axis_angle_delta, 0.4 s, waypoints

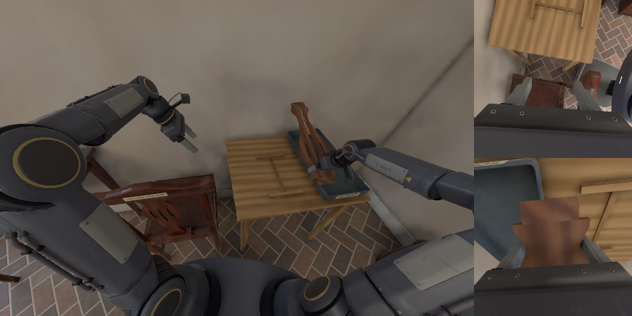R 557 -328 131, 39 10 -91, -26 97 0, 94. L 486 220 303, 16 -43 -89, -94 -34 0, 75. Base. Camera 53 8 693, 68 7 -73, 11 -99 0

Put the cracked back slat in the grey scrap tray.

right position: 2.7 -11.6 -4.2; rotation: -0.25 0.97 -0.06 20.6; gripper: 8.4
left position: 0.0 0.0 0.0
base: 0.0 0.0 0.0
